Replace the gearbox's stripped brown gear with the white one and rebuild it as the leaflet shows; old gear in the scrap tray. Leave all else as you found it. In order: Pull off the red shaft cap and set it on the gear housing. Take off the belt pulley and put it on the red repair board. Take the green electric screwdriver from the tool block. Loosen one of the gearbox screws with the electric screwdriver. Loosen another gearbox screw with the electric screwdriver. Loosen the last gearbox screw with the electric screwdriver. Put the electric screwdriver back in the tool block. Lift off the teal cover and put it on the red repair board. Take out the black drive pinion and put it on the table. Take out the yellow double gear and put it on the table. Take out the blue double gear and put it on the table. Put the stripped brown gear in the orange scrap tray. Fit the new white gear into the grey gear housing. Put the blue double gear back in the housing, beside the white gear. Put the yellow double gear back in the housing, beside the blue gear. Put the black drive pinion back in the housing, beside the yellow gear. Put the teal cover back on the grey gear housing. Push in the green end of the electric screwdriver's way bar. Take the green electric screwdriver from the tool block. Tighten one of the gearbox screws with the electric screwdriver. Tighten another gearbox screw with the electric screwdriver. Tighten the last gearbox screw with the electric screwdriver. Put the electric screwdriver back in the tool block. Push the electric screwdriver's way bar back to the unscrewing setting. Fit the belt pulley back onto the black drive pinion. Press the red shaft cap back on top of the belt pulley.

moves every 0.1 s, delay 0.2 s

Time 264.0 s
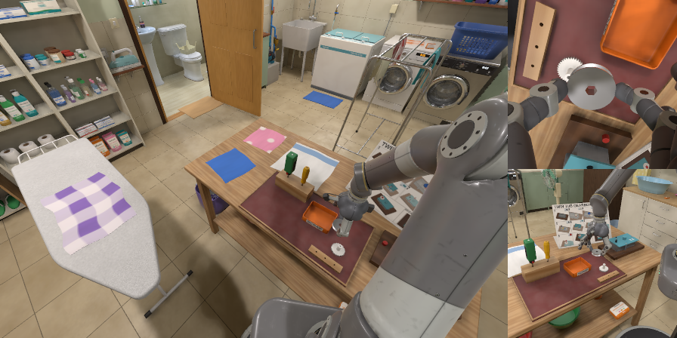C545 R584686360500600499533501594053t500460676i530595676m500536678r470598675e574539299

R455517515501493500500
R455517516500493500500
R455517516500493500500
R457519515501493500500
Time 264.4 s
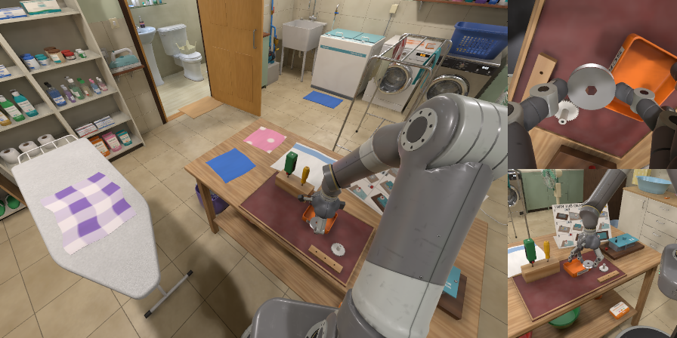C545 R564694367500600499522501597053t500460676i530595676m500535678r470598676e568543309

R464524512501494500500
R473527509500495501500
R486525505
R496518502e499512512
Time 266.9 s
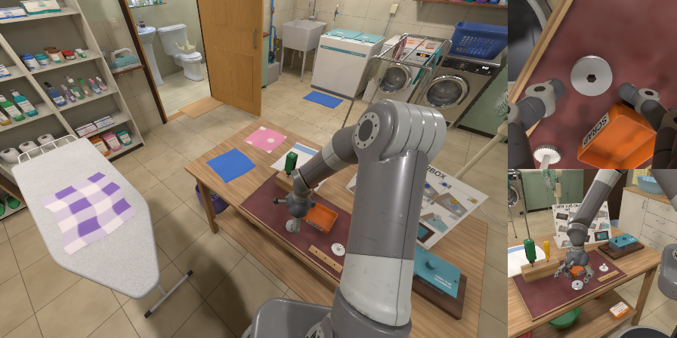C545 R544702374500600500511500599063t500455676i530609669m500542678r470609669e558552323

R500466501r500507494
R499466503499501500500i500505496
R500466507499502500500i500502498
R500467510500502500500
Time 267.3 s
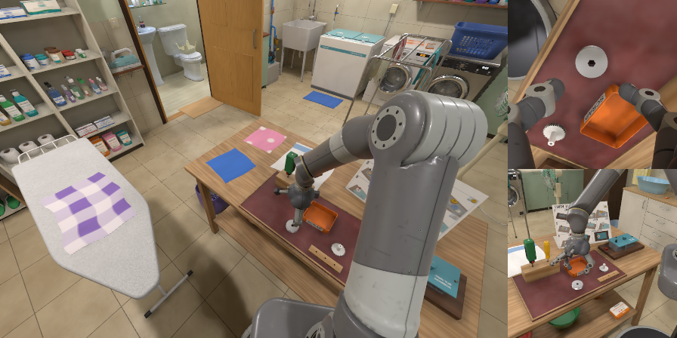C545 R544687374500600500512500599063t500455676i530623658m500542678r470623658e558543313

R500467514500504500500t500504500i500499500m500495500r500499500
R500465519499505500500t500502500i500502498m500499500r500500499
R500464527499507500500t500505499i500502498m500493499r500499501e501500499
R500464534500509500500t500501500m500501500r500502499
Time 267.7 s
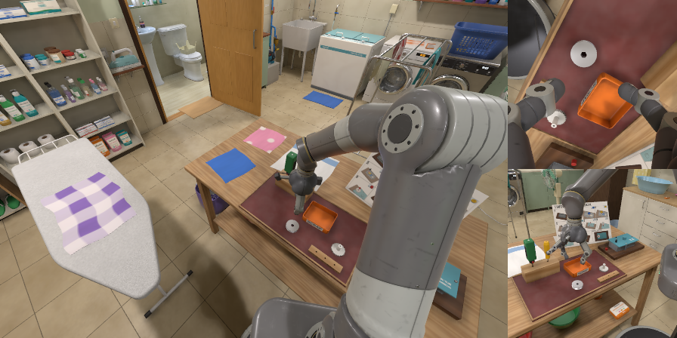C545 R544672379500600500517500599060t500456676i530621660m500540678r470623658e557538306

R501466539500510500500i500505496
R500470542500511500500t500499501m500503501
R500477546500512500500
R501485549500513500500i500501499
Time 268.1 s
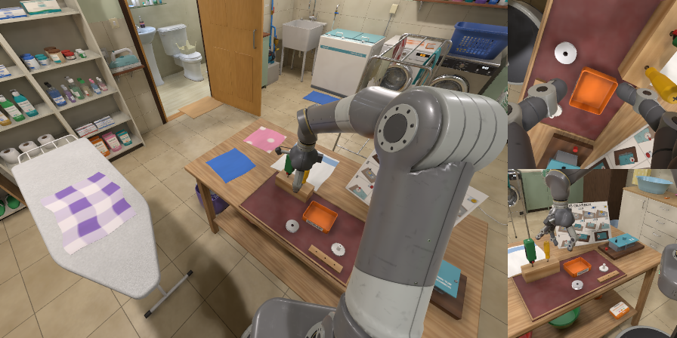C545 R544656394500600500530500595058t500458676i530622659m500539678r470625657e556539308

R501494552501514500500
R500501552501514500500
R500505549501513500500
R500508544501511500500
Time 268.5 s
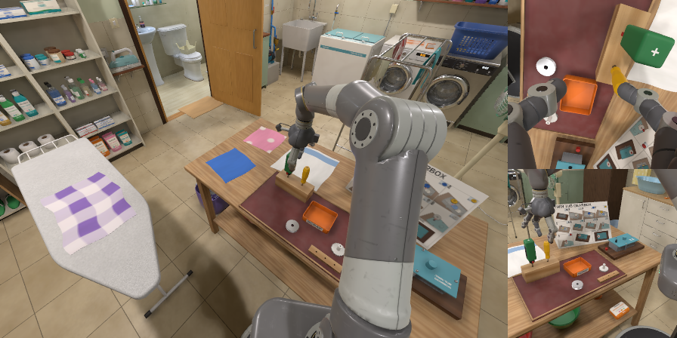C545 R544650416500600500549501587060t500457676i530625657m500540678r470624657e555549321

R501507534501508499500
R500505523501506499500
R500502511
R501501504
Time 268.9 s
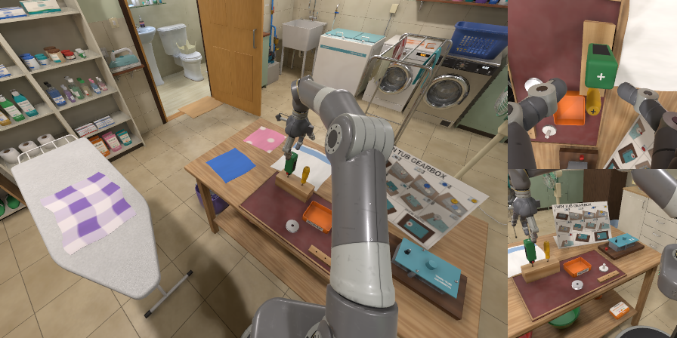C545 R544653433500600499562501579060t500457676i530625657m500540678r470624657e551565335

hold
R500500500501500500500
hold
hold
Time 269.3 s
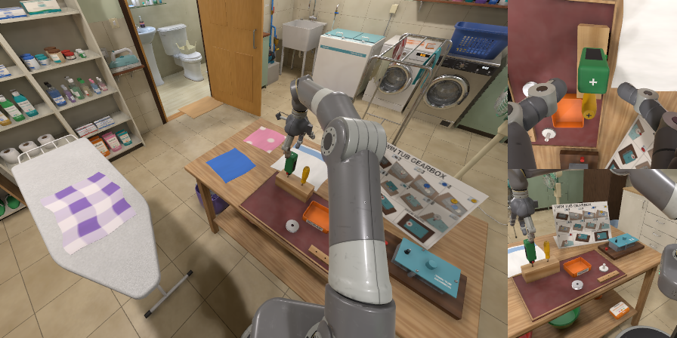C545 R544653435500600500563500578060t500457676i530625657m500540678r470624657e550568338

hold
hold
R501507500500501500500
R502516500499502500500
R502526500
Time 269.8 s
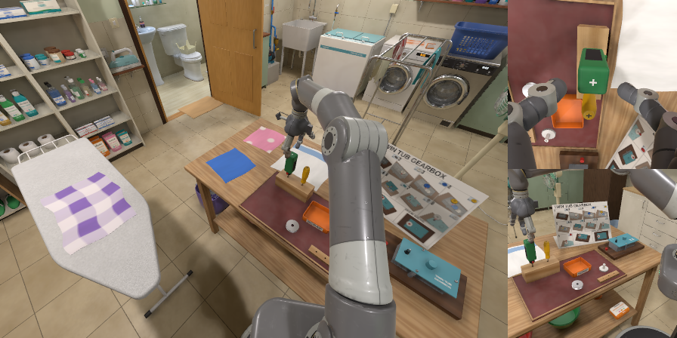C545 R544653435500600501563499577060t500457676i530625657m500540678r470624657e551567337

R500532501
R500536500
R500538499
R500534500e506511505
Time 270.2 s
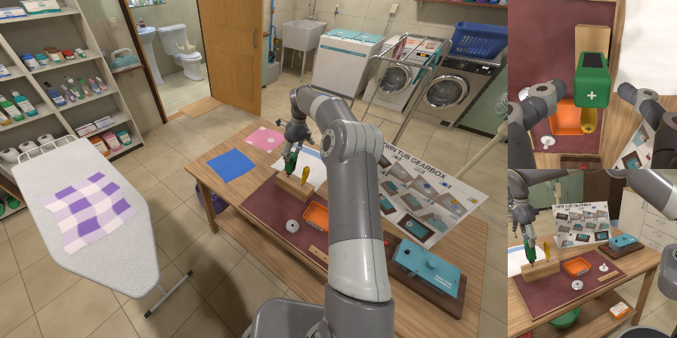C545 R544664435500600499565500576060t500457676i530625657m500540678r470624657e551571340

R500528500
R500518500
R500512499t500505500m500496500
R500506500t500513500m500488500
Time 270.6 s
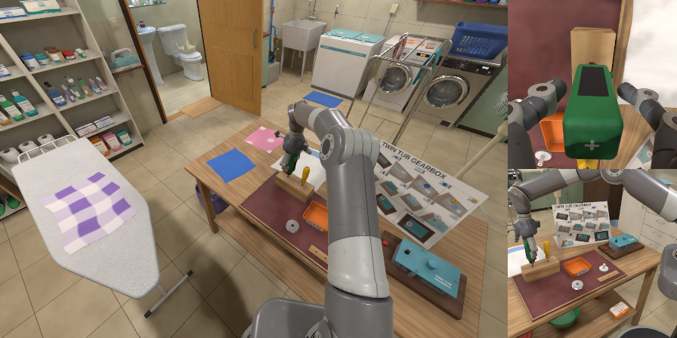C545 R544679435500600499565500576060t500457676i530625657m500540678r470624657e552577343

R500503500m500488500
Rt500508500m500493500
Rt500508498i500497502m500489497r500499501
Rt500517494i500494505m500475491r500496504
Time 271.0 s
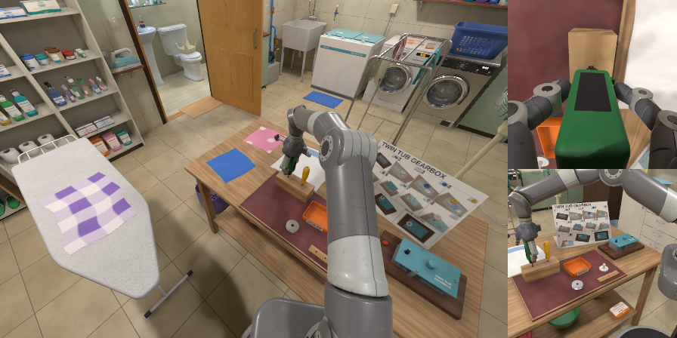C545 R544682435500600500565500576043t500466676i530625657m500532678r470624657e553578343

Rt500525490i500493506m500464484r500492507
R500498500t500523491i500492506m500466485r500491507
R500489500t500524491i500492506m500464485r500492506
R500479500t500524491i500492506m500463484r500492506
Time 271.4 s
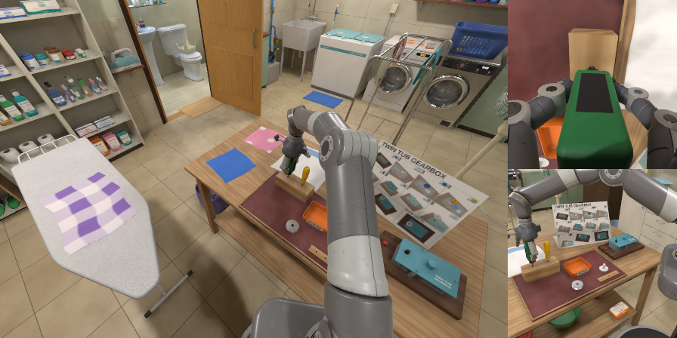C545 R544682435500600500565500576036t500469675i530620661m500529677r470621660e553578343

R500470500t500525491i500492505m500462484r500492505
R501465500i500492505r500492505
R501463500i500492505m500463484r500494504
R501464498t500524491i500492505r500493504
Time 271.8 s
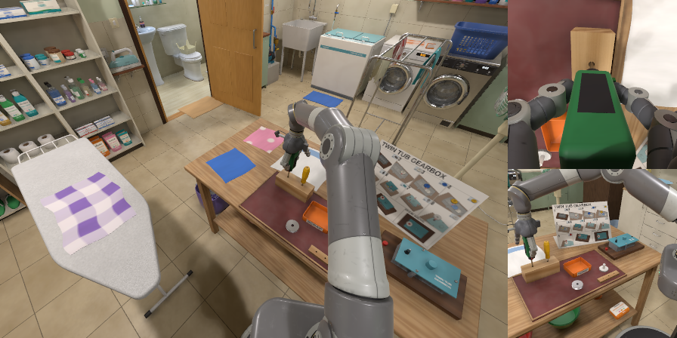C545 R544675435500600500565500576035t500470675i530611668m500529677r470611668e552575342

R503467492i500492505
R507470483i500494503r500497502
R513476470i500497501r500497501
R518482459
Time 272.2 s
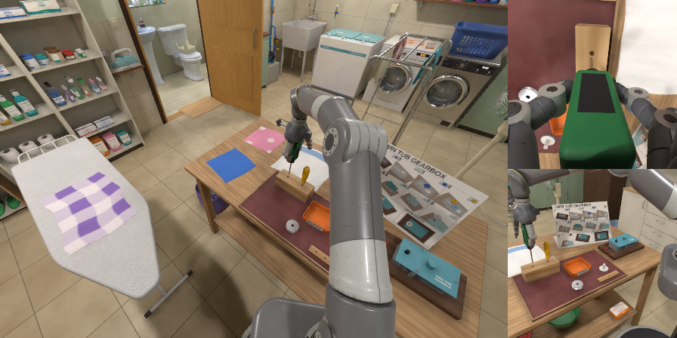C545 R545660434500600500564500576035t500470675i530601674m500529677r470602673e552568337

R524486455i500498501r500499500
R528489456i500497501r500497501
R533495461r500496502
R538499464
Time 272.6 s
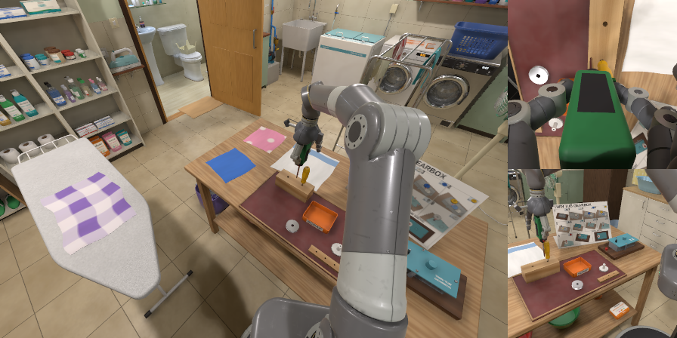C545 R552652418500600500565499576035t500470675i530597675m500529677r470599674e556552324

R542501468e517487477
R544502470
R544503471
R544504472
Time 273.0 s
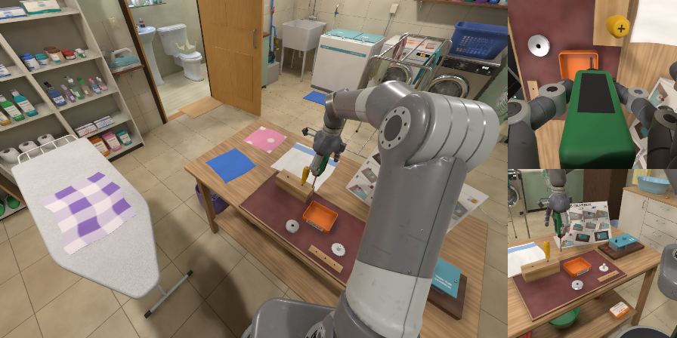C545 R566651403500600500565500576035t500470675i530594676m500528677r470596676e562543311

R544504471
R544504471
R544503471
R544503471
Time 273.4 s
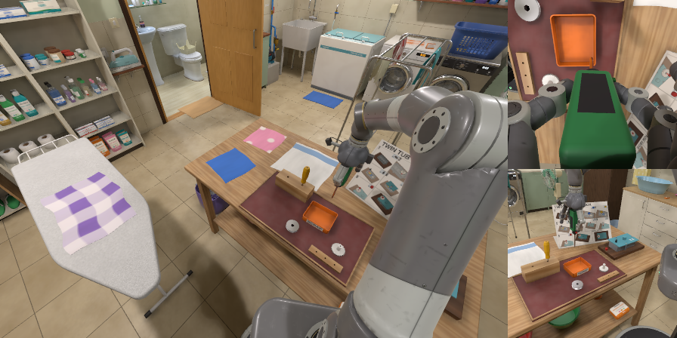C545 R588653389500600500564500576035t500470675i530594676m500529677r470595676e568539303

R543503471
R544504471
R544504471
R544503471
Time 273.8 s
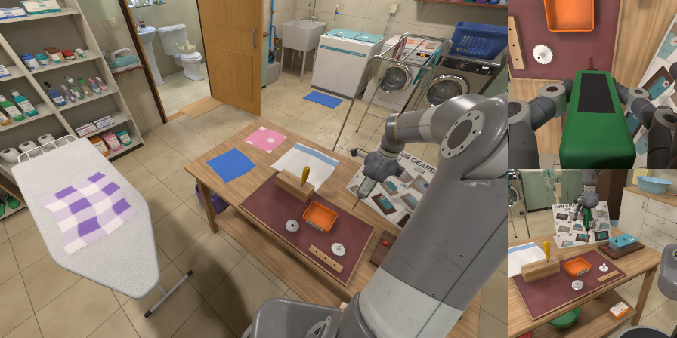C545 R608655377500600500564500576035t500470675i530594676m500528677r470595676e573538298

R544503472
R544503471
R543504471500500499500e518504490
R544504471
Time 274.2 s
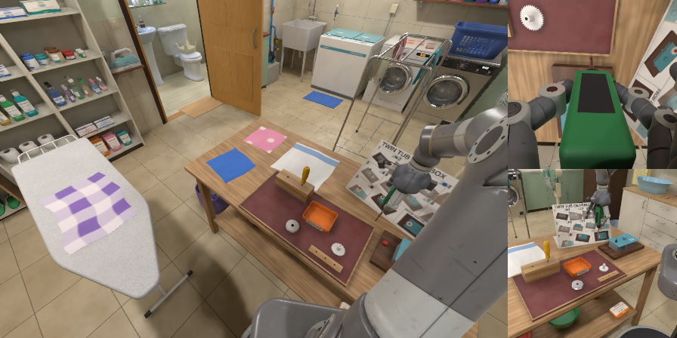C545 R628657364500600500565500576035t500470675i530594676m500528677r470595676e580538294

R544503471
R543503472
R540503474
R537503476
